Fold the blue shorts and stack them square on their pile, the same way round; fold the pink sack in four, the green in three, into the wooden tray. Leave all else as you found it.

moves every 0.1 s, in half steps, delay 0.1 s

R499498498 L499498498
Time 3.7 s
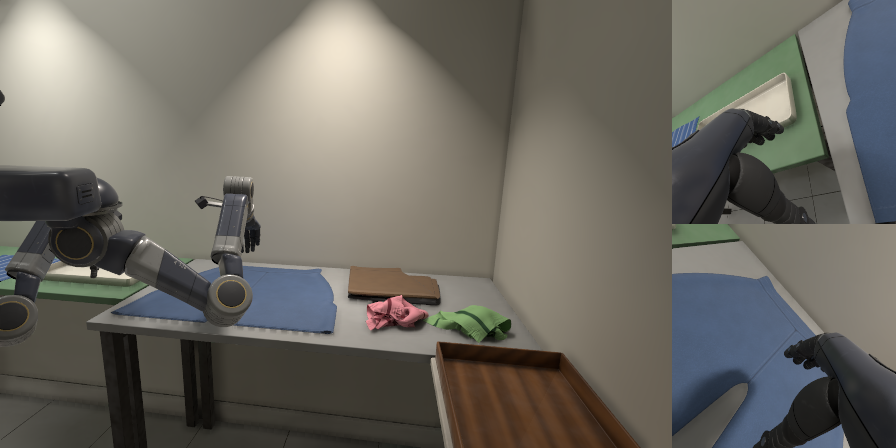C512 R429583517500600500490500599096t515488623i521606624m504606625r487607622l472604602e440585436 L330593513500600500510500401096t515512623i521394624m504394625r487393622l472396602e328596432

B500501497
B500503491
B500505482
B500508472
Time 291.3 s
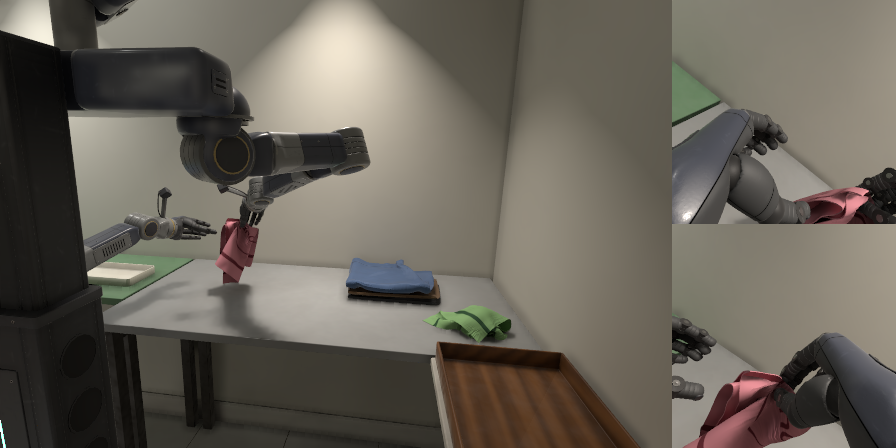C512 R423567548465587535491459591000t514545621i518560625m505559626r487553621l472555610e503506464 L396571548582531549552500414071t515496624i521410625m504410625r487410621l472408608e338582432

L502498499
L506498501
L508500504
L510502507
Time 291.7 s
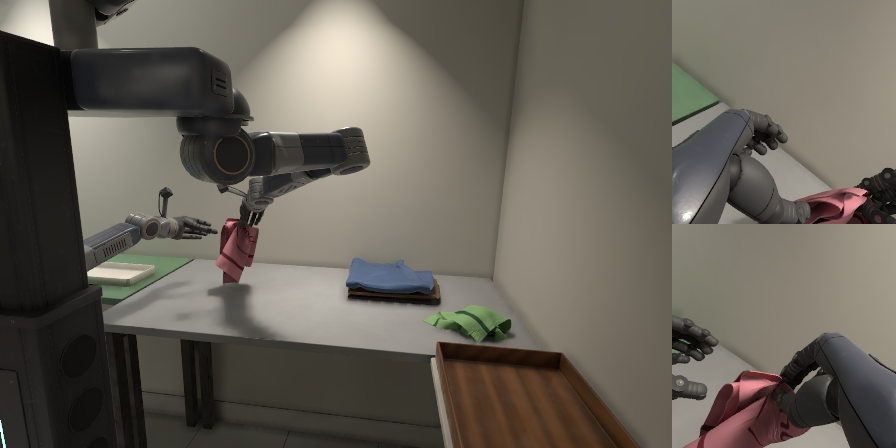C512 R423567548465587535491459591000t514545621i518560625m505559626r487553621l472555610e503506464 L397571549582531549552500414071t515496624i521410625m504410625r487410621l472408608e337582434

L514504509
L517504510
L517506510
L515504511
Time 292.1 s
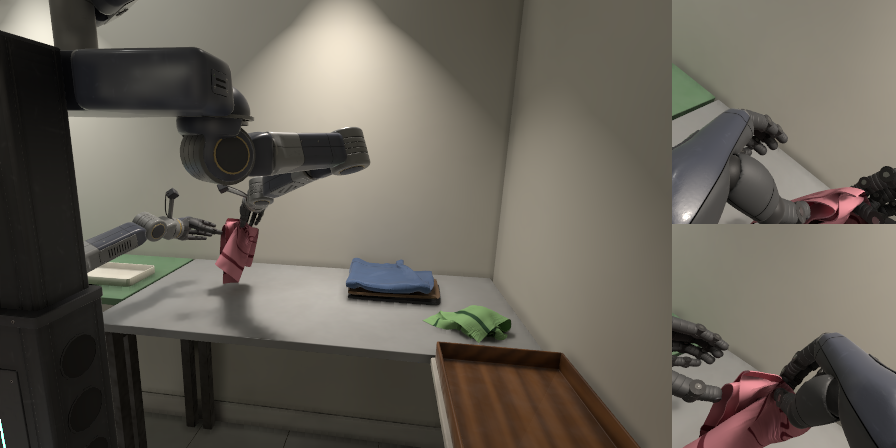C512 R423567548465587535491459591000t514545621i518560625m505559626r487553621l472555610e503506464 L401572551582531549551500414071t515496624i521410625m504410625r487410621l472408608e336582439

L515506511
L515506511
L515508511
L515508511
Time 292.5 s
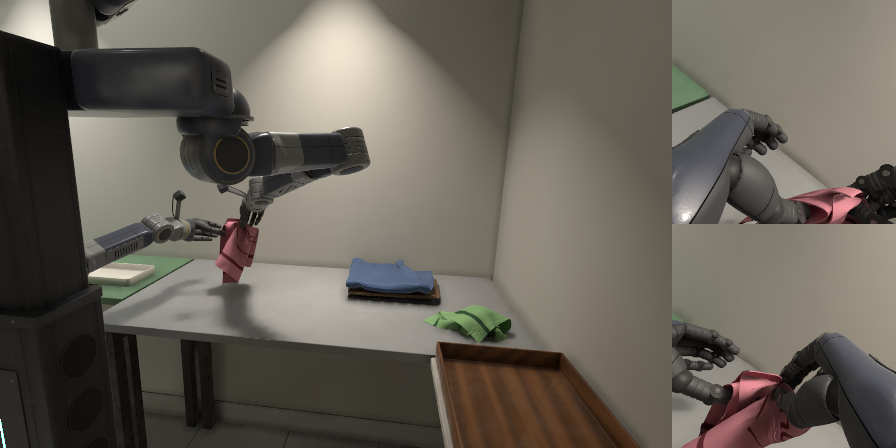C512 R423567548465587535491459591000t514545621i518560625m505559626r487553621l472555610e503506464 L405574554582531549551500414071t515496624i521410625m504410625r487410621l472408608e335582444

L513508508
L509508506
L506506505
L504504502
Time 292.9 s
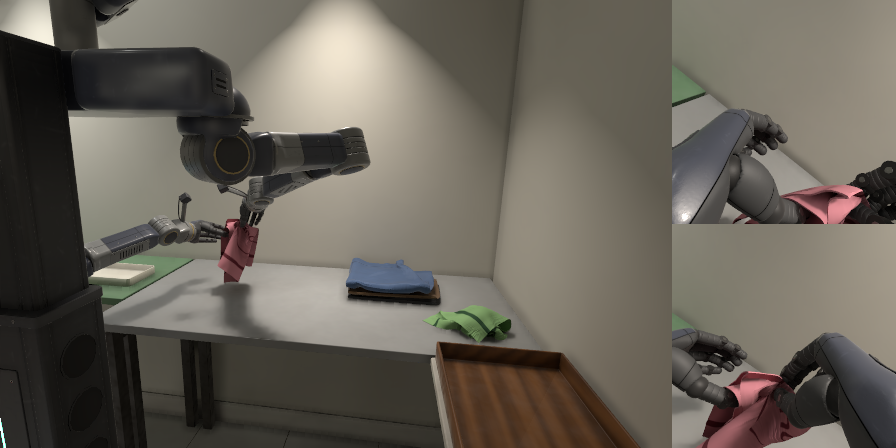C512 R423567548465587535491459591000t514545621i518560625m505559626r487553621l472555610e503506464 L407576556582531549551500414071t515496624i521410625m504410625r487410621l472408608e335581447

hold
L499500498
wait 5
R499496498 L499500498
R499494498 L500500500
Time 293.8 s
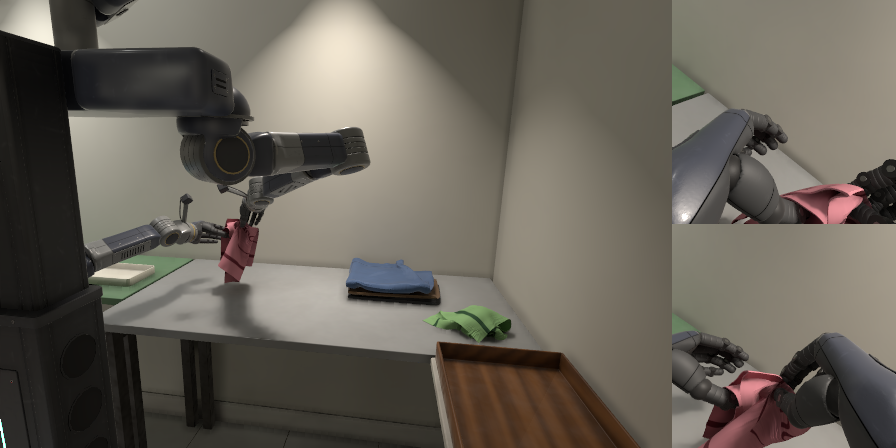C512 R423567549465587535491459591000t514545621i518560625m505559626r487553621l472555610e503506464 L408577557582531549551500414071t515496624i521410625m504410625r487410621l472408608e335581447

R498490497 L501502502
R498486497 L501504502
R499484498 L501504502
R499482498 L500504503
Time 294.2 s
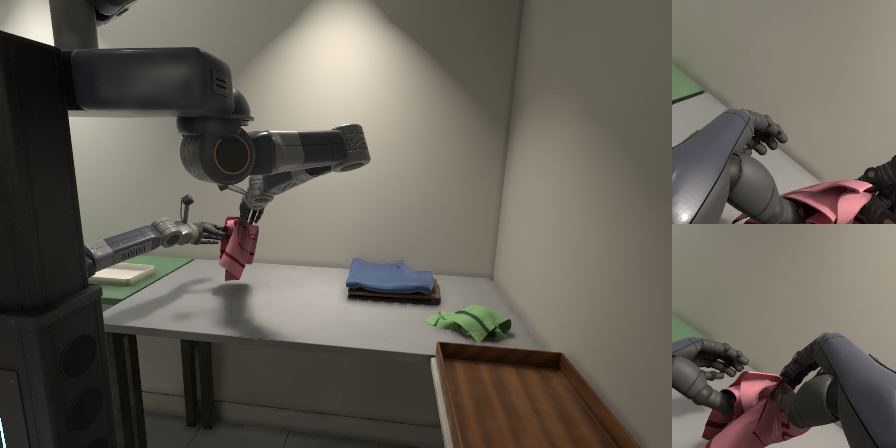C512 R423564549465587535491459591000t514545621i518560625m505559626r487553621l472555610e503503464 L408578557582531549551500414071t515496624i521410625m504410625r487410621l472408608e336581448

R498480497 L500506503
R498480497e495472504 L502508503501498502500
R499480498 L502506503e497496510
R499482498 L502506503
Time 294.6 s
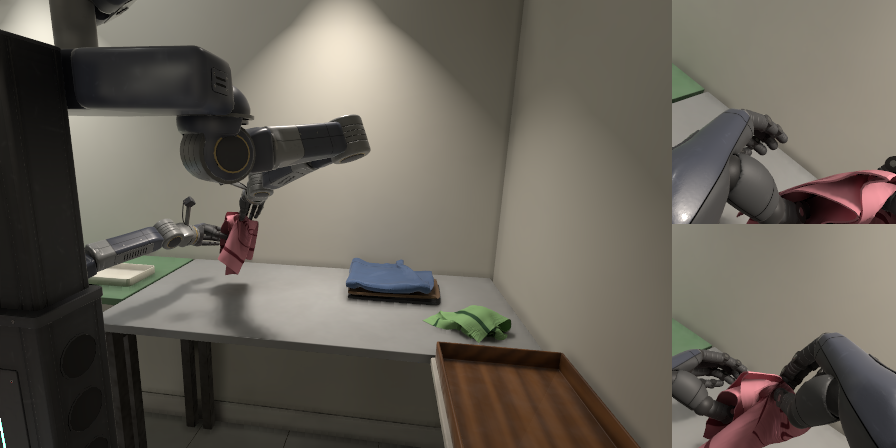C512 R423560548465587535491459591000t514545621i518560625m505559626r487553621l472555610e503498464 L409579558581531550552501415071t515496624i521410625m504410625r487410621l472408608e336580449

R499482498 L500508503
R499480498 L502504503
R498482497 L501504502
R498484497 L500504503
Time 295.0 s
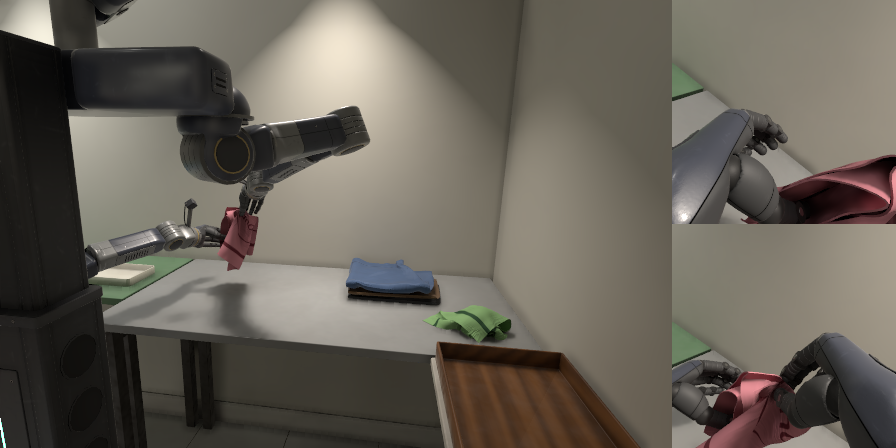C512 R423557548465587535491460591000t514545621i518560625m505559626r487553621l472555610e502494464 L409581560581531550552501415071t515496624i521410625m504410625r487410621l472408608e336580450

R499488498
R499492498 L500500500
hold
hold
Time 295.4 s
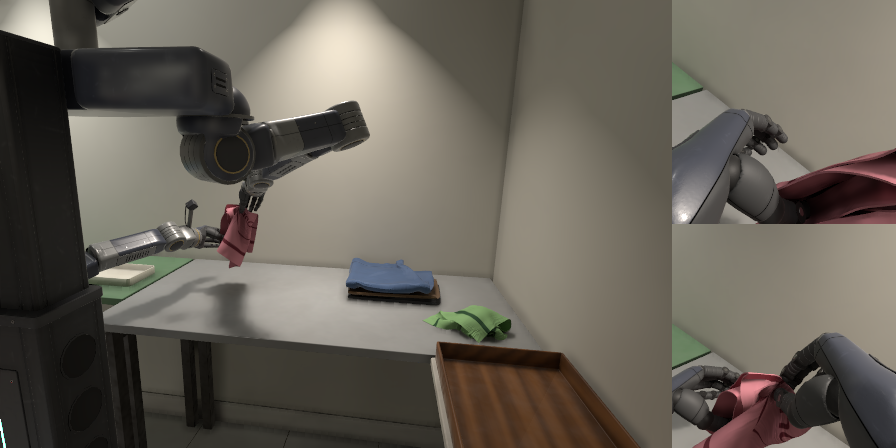C512 R423555548465587535491459591000t514545621i518560625m505559626r487553621l472555610e502492463 L409581560581531550552500415071t515496624i521410625m504410625r487410621l472408608e336580450

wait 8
L499500498t500499500i500501500m500501500r500501500l500501500
L499500496t500496500i500504500m500504500r500504500l500503501
L499500496t501492500m500502500r500506500l500505501
L501500494502500499500t500497500m500503500r500503500l500505501
L501500494t500496500i500505500m500505500r500504500l500505500
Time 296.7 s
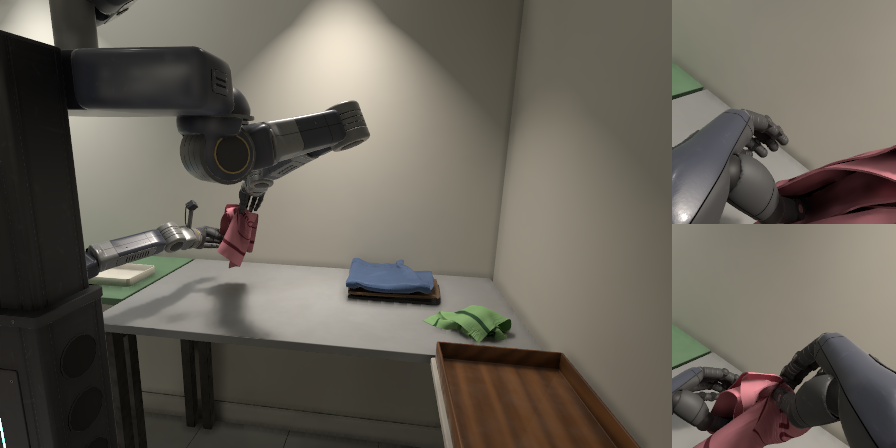C512 R423555548465587535491459591000t514545621i518560625m505559626r487553621l472555610e502492463 L410582560581531550552501415062t515490624i521414625m504413625r487415621l472414610e336580450

L501502492t500496500i500505500r500505500l500504500
L501502492i500505500m500505500r500505500l500504500
L501502492t500493500i500505500m500508500r500505500l500504500
L501500492499500498500t500496500i500505500m500505500r500505500l500504500
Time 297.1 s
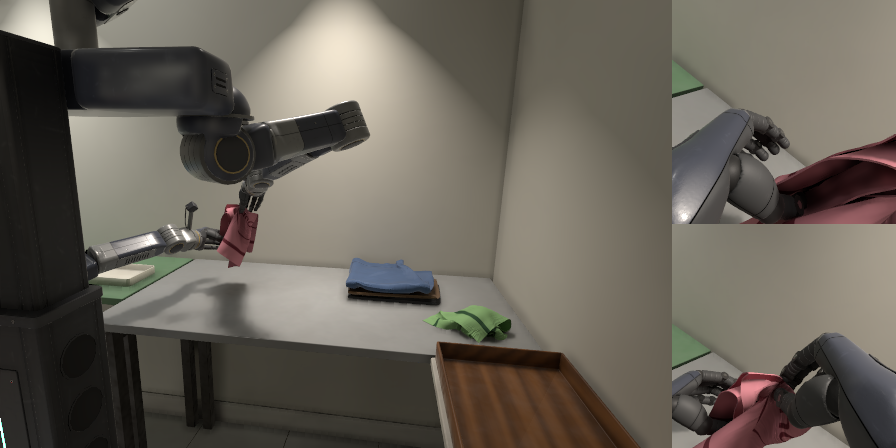C512 R423555548465587535491459591000t514545621i518560625m505559626r487553621l472555610e502492463 L410582558581531550552501415050t515486624i521420625m504420625r487420621l472419610e336581448

L501500492t500493500i500508500m500508500r500508500l500507500
L501502492t500491500i500505500m500505500r500505500l500504500
L502502493t500493500i500505500m500508500r500505500l500507500
L501502494t500497500i500505500m500505500r500505500l500504500
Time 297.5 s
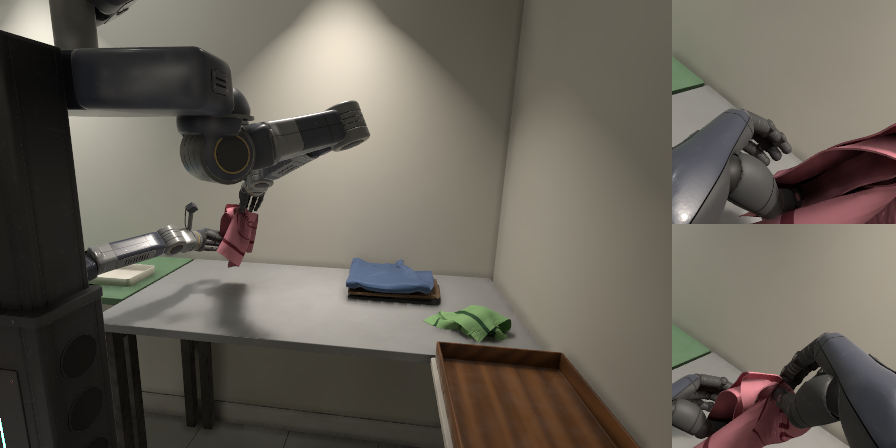C512 R423555548465587535491459591000t514545621i518560625m505559626r487553621l472555610e502492463 L411583557581531550552500415033t515477624i521427625m504429625r487428621l472426610e337581447

L501502494t500497500i500505500m500505500r500505500l500505500
L499500496t500496500i500505500m500505500r500505500l501505500
Lt500496500i500505500r500504500
L498498497t500497499i500502499m500501499r500506500l500506500
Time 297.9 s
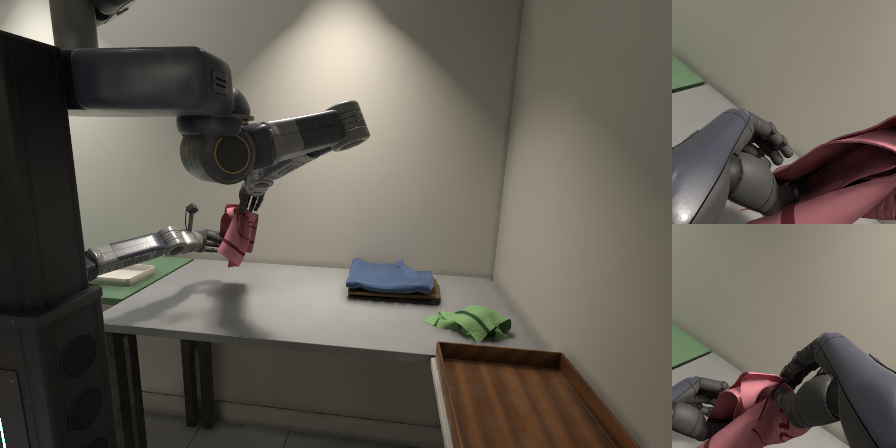C512 R423555548465587535491459591000t514545621i518560625m505559626r487553621l472555610e502492463 L411583556581531550552500415023t516473624i521434625m504435625r487434622l473432610e337581447

Lt500489497i500506498m500503499r500506500l500506500
Lt500497500i500502500m500501500r500504500l500504500
Lt500493499i500504500m500502500r500503500l500502500
Lt501493498i500504499m500503499l500502500
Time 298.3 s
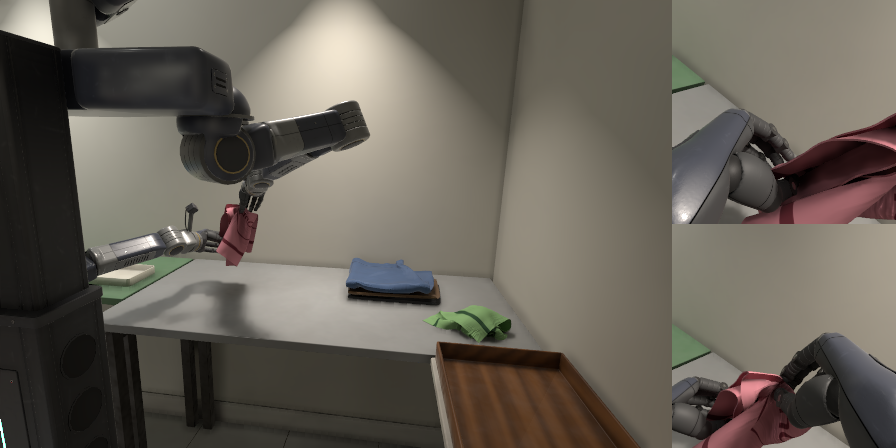C512 R423555548465587535491459591000t514545621i518560625m505559626r487553621l472555610e502492463 L411583556581531550552500415014t515466623i521438625m504437625r487440622l472438610e337581446

Lt501492497i500505498m500504499r500502500l500502500
Lt502484494i499509497m500506498r500502500l500502500
Lt503476488i499514495m500508497
Lt503477488i499514495m500507497r500502500l500501500
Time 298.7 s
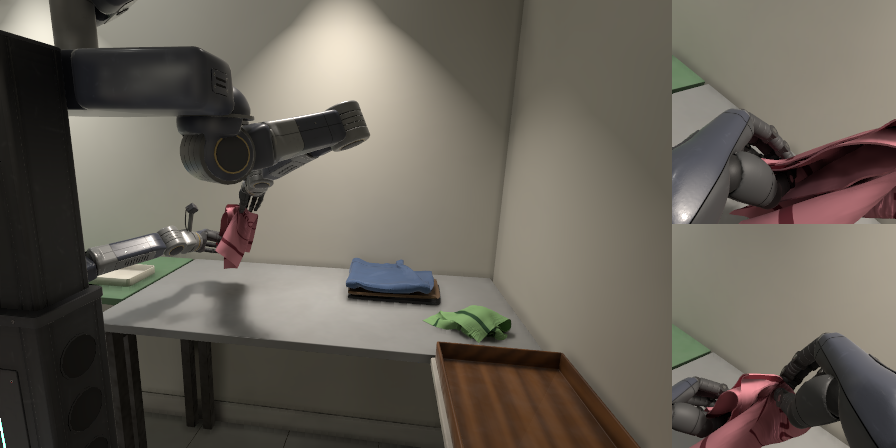C512 R423555548465587535491459591000t514545621i518560625m505559626r487553621l472555610e502492463 L411583556581531550552500415000t517457620i520443623m504443623r487442622l472440610e337581447

Lt503478488i500515494m500506498r500502500l500502500
Lt502478488i500517493m500506498r500502500l500503500
Lr500502500
L499500498t502478489i498518493m501505499r500502500l500502500
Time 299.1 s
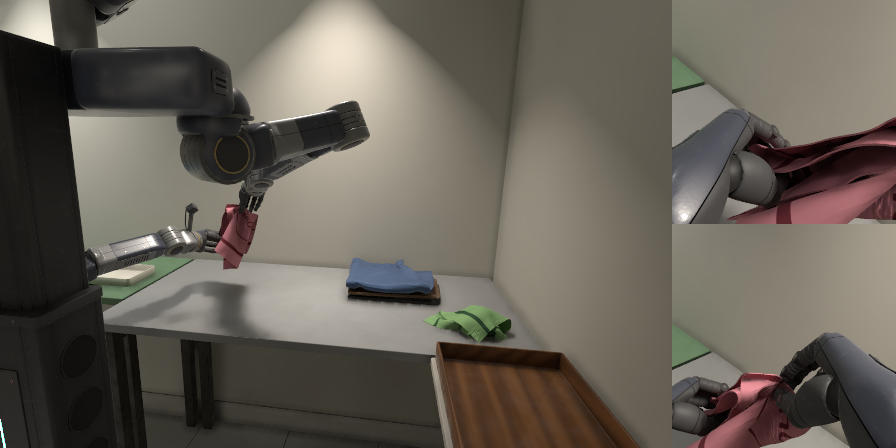C512 R423555548465587535491460591000t514545621i518560625m505559626r487553621l472555610e502492463 L411583556581531550552500415000t518453619i523441624m504446622r487445622l472443610e337581447

Li497519493m501505499r500502500l500502500
Lm501505498r500502500
Lt501478488i496521492m500507498r500503500l500502500
Lt502477487i496522491m500507497l500502500
